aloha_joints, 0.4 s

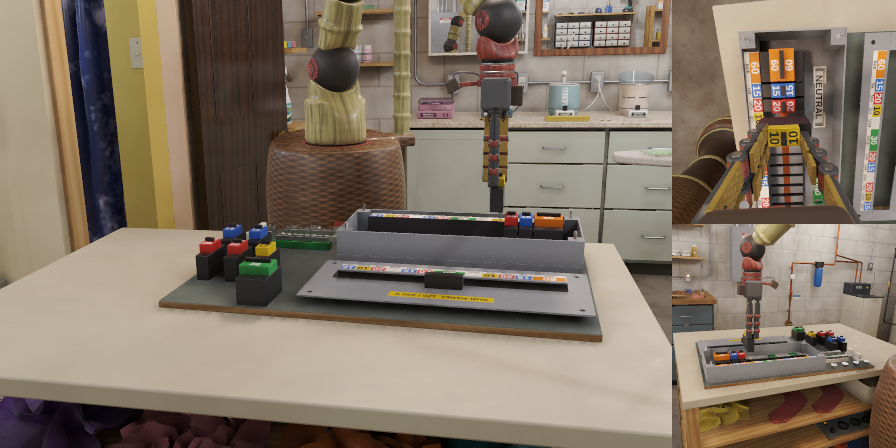R joints -22 20 27 84 0 49 -46, 601 228 164, 0 0 -100, 92 -39 0, 39. Torso joints 277. Camera 1852 -234 410, -96 12 -25, 13 99 -3
[-0.378, 0.344, 0.467, 1.469, 0.000, 0.851, -0.796, 0.30, 0.277]

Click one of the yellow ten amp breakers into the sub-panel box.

[-0.379, 0.347, 0.477, 1.474, -0.007, 0.821, -0.790, 0.23, 0.277]
